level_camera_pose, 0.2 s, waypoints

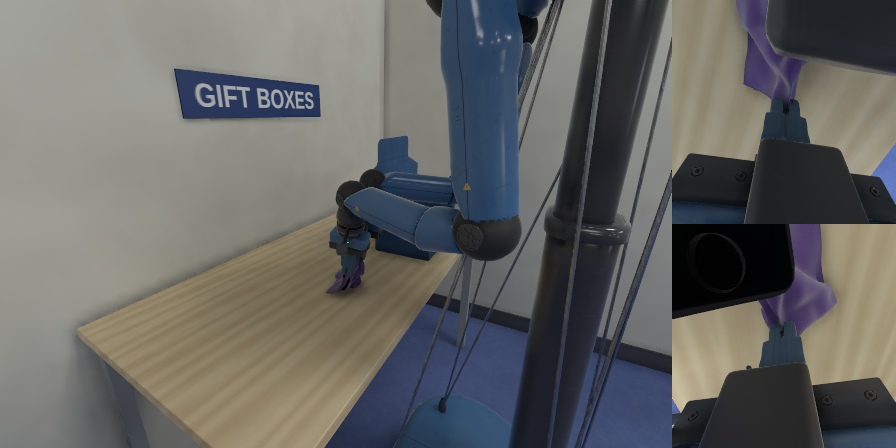R 59 382 861, -16 99 2, -90 -16 41, 2. L 19 381 771, -5 96 26, 90 16 -41, 4. Base. Camera 471, -1 31 95, 100 4 0
R515596465484599502410484541002 L505595443495596526590516459004 B500500500

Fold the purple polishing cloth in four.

R520600463480598504411480541000 L510600440491596527589520459000
